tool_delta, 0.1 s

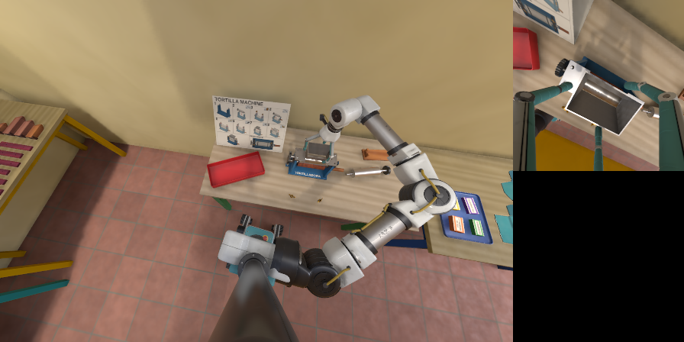R 311 787 414, -1 100 0, 99 1 -17, 116, tips 0 -64 199, 56 32 200, -56 32 200. Base. Camera 1019, 0 93 36, 100 1 0

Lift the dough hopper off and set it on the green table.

R499500504500500500491t500505500i496498500m504498500 B500500500
